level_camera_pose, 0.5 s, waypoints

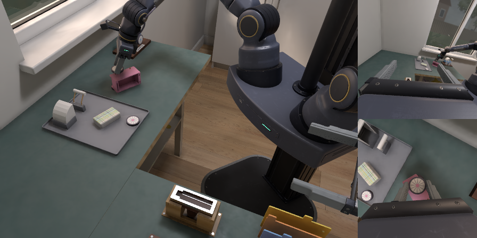R -220 626 947, -37 92 -7, -19 0 98, 47. L 223 365 303, -87 7 48, 47 -15 87, 110. Camera 724, 2 69 73, 100 -3 0
R445657487463592493481500598047 L556591326413507548547485587110

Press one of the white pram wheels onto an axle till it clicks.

R444657486463593493481500598037
